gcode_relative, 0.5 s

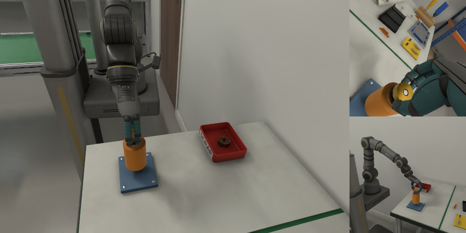R 90 -426 137, 1 1 -100, 4 -100 -1, 27, tips 12 20 104, 19 60 105, 3 59 105. Camera 116 -794 467, 14 78 -61, 99 -14 4

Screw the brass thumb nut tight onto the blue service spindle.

G91 G1 X-0.9 Y-1.0 Z0.9 A-0.2 B0.3 C-49.2 S11.7
